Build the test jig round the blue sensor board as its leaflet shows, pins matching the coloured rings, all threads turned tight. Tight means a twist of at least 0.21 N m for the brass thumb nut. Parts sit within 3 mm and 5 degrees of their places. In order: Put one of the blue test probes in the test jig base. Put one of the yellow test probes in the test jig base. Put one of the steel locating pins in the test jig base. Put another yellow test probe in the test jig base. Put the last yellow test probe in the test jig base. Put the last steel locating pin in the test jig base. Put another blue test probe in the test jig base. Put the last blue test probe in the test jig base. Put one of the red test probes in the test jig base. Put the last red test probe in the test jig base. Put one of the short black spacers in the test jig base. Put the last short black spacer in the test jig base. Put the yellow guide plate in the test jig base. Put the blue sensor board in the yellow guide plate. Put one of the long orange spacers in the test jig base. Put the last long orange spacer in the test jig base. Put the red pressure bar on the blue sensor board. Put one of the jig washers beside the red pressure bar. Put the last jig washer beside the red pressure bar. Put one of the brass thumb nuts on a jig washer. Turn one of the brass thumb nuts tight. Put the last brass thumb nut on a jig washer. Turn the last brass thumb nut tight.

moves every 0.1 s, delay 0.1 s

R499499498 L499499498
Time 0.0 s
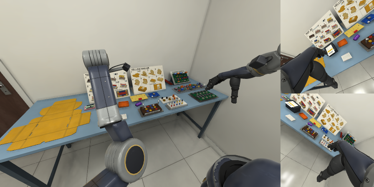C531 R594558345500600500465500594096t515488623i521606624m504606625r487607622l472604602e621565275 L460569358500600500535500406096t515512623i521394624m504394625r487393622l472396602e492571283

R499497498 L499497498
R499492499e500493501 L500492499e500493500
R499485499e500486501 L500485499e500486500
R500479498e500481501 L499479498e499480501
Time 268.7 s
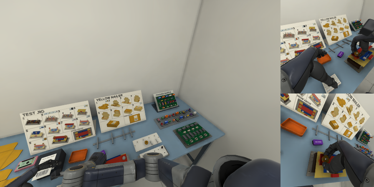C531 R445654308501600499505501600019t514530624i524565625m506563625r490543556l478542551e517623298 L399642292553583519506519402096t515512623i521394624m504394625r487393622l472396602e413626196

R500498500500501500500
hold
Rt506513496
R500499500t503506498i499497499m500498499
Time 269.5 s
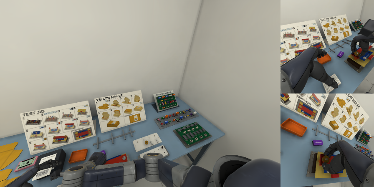C531 R445654308501600500492500600023t513527624i524566625m505565625r490543556l478542551e518623299 L399642292553583519506519402096t515512623i521394624m504394625r487393622l472396602e414626196

R502500499500446500500t500497500
R502500499500446500500e545502513
R502499499500446501500m500501500r500499501l500500501
R501499500500447501500t501499500m500501500r500498504l500499504e531488521
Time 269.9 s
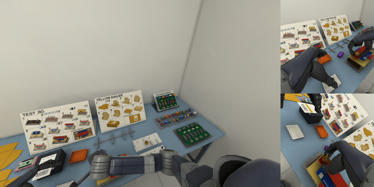C531 R444654308501600500422500563030t513524624i524570625m505568625r490543556l478542551e537626304 L399642292553583519506519402096t515512623i521394624m504394625r487393622l472396602e413626195

R501499500500447500500m501502500l500499503
R502500501500448500500r500499506l501498505
R502500501499450500500l501500503
R501499501499451500500r500500504l500500503
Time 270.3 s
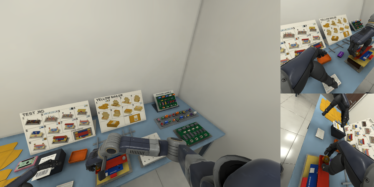C531 R445654308500600501401501488031t514524624i524570625m506570625r490541561l478540556e546618314 L399642292553583519506519402096t515512623i521394624m504394625r487393622l472396602e413626195

R500499501500450500500l500500502
R500499500499448501500r500500502
R501498499499447501500l501500501
R501498499500446500500l501500501
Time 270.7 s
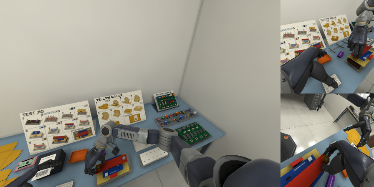C531 R445654308500600500437500422032t515524624i524571626m506570625r490541565l478540558e537608321 L399642292553583519506519402096t515512623i521394624m504394625r487393622l472396602e413626195

R500499499500446500500r500499501e443470495
R500499499500446501500l500499501
R501499500500446501500
R502499499500453500500
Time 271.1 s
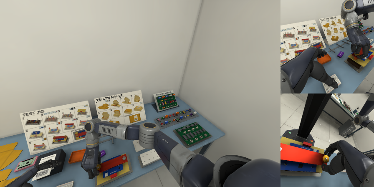C531 R444654308499600499515499401032t515524624i523570625m506570625r490540566l478539559e513596318 L399642292553583519506519402096t515512623i521394624m504394625r487393622l472396602e414626195

R502499499500473500500
hold
hold
Rt500504501i500495500m500496501
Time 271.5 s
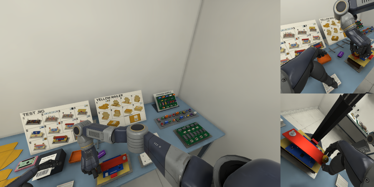C531 R445654308499600498547499412032t515524624i523570625m506570625r490540566l478539560e501591312 L399642292553583519506519402096t515512623i521394624m504394625r487393622l472396602e414626195

hold
Rt500504500i500495500m500495500
Rt500506500i500495500m500494500
Rt500501500i500499500m500494500
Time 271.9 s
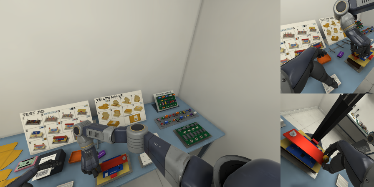C531 R445654308500600499547499412023t515527625i524565626m506566625r490540566l478539560e501591312 L399642292553583519506519402096t515512623i521394624m504394625r487393622l472396602e414626195

Rm500494500
Rt501506498i500496499m500498498
Rt501513496i499493498m500496497r500501498l501501498
R501500500501506500500t501514496r500500497
R502500500501522500500t501512497m499495498r500500497l501501497e520507514
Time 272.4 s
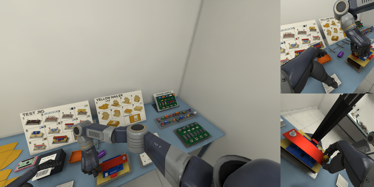C531 R445654308500600499546499411020t514529624i524564625m507563625r490540565l479539558e501591312 L399642292553583519506519402096t515512623i521394624m504394625r487393622l472396602e414626195

R502500500500537500500i499493498m499494498r500500497
R502499500500543500500t502513497r500500497l501500498
R502499500500544500500t503515496i499492498m500493497r500500497l500500498e547520515
R502499499500544501500t503516496i499491498r500500497l500500498
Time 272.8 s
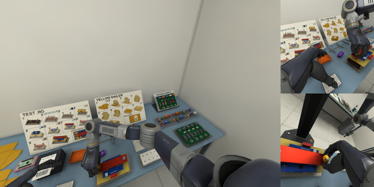C531 R445654308500600500493500400020t514529624i524564625m506563625r490540561l479540556e514597319 L399642292553583519506519402096t515512623i521394624m504394625r487393622l472396602e414626195

R502499499500544501500m500492497l500500498
R501499499500544500500r500501497l500501498
R501500499500544500500t504516495l500501498e538517497
R502500499500544500500
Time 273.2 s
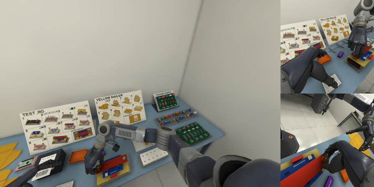C531 R444654308500600500432500426019t513529624i525563626m506563625r490541558l478541553e534606321 L399642292553583519506519402096t515512623i521394624m504394625r487393622l472396602e413626195

R502499499500539501500
R501499499500522501500t505516495i498492497r500501499l500501499
hold
hold
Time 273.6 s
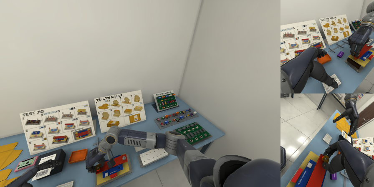C531 R444654308499600500407499463019t513529624i524563625m507563625r490541557l478542551e545612319 L399642292553583519506519402096t515512623i521394624m504394625r487393622l472396602e413626195

R501499498500507500500t506517496r500502499
R501499498500513500500t507524492i498489496m499489495
R501499498500515500500t507529489i497487495m499487494
R501499498500515500500t508530489i497486495
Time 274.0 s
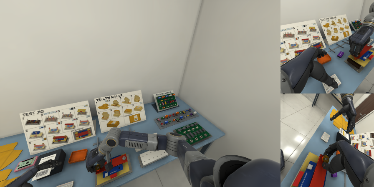C531 R445654308499600500403500475019t513528624i524562625m506563625r490543556l478542551e546613318 L399642292553583519506519402096t515512623i521394624m504394625r487393622l472396602e413626195

R500499498500515500500m499487494e503504497
R500499498500515500500
R501499498500515500500
R501499498500515500500
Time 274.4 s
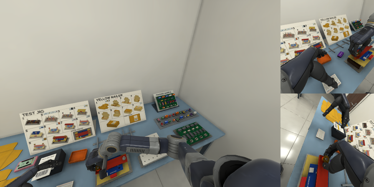C531 R444654308500600501400500497018t512529624i523562625m505562625r490543556l478542551e547615316 L399642292553583519506519402096t515512623i521394624m504394625r487393622l472396602e413626195

R500499499500510500500
hold
hold
R500499499500507500500t510530489
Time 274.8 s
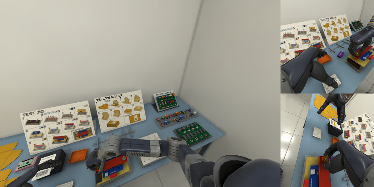C531 R444654308500600500400500508019t512529624i523562625m505562625r490543556l478542551e547618314 L399642292553583519506519402096t515512623i521394624m504394625r487393622l472396602e413626195

R500499499500514500500
R500499499500517500500
R501499499500517500500
R501499500501517500500e494505494
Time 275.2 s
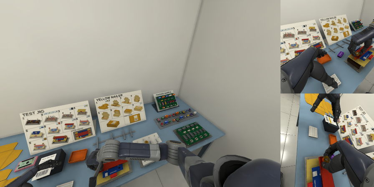C531 R444654307500600500404500527018t516529625i523561625m505563625r490543556l478542551e546620312 L399642292553583519506519402096t515512623i521394624m504394625r487393622l472396602e413626195

R501499501501516500500
R501499501500511501500
Ri499489496m500485493
hold
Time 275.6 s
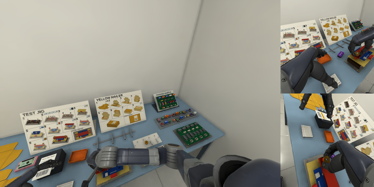C531 R444654308499600500411499545018t515529625i523560625m505564625r490543556l478542551e544622309 L399642292553583519506519402096t515512623i521394624m504394625r487393622l472396602e413626195

hold
R501499500500507500500
R501499500500514500500
R501499500501517500500
